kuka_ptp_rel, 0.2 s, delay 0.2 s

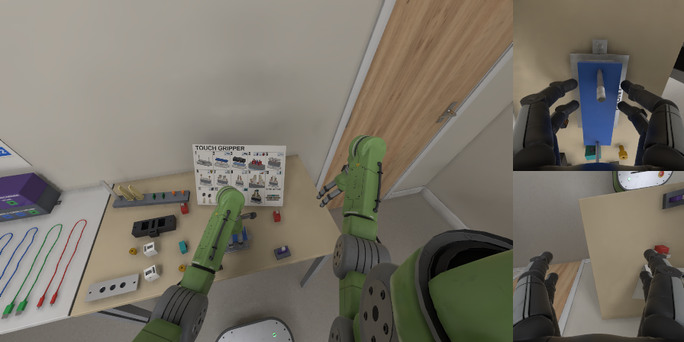R joints 30 -10 81 41 124 143 9, 461 -420 201, 0 0 -100, 10 99 0, 126, tips 18 -74 147, 18 74 147, -18 74 147, -18 -74 147. L joints -28 -2 43 57 41 -124 71, 471 0 54, 0 3 -100, -100 -1 0, 61, tips 18 39 146, 18 -38 146, -18 -38 147, -18 39 147. Torso joints 831. Base. Camera 111 -18 826, 66 -14 -74, -21 -98 0

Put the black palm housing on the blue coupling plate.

L: PTP_REL {A1 0.02, A2 -0.72, A3 2.06, A4 0.15, A5 1.42, A6 -2.36, A7 1.36}
L: GRIP(66.1)
